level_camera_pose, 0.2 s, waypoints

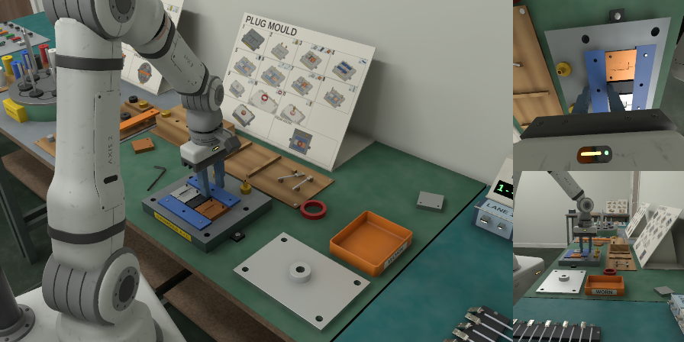R -122 677 943, 0 100 0, -70 0 -72, 32. Camera 729, -2 56 83, 100 4 0
R469669486500600500430500428032

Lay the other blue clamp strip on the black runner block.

R469669486500600500430500428000
